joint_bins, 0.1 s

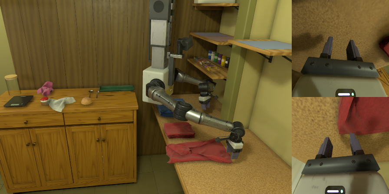R joints 90 43 -104 53 100 -80 -23, 654 -440 75, -2 3 -100, -53 85 3, 50. L joints 71 25 -74 126 68 -108 66, 405 52 124, 21 1 -98, -44 -89 -10, 40. Torso joints 412. Base. Camera 606 -1630 891, -37 84 -39, 91 41 2

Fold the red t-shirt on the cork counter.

123 125 130 118 131 128 121 128 128 128 128 128 128 128 128 110 128 128 128 128
